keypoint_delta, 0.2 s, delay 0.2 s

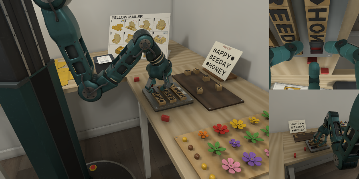R 57 408 735, -10 91 40, -95 -21 23, 36, tips 0 -28 153, 24 14 152, -20 12 151. Base. Camera 1317, -4 49 87, 100 9 0

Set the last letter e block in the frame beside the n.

R573495530509499502503496513t500500500i500500500m497501502 B500500500
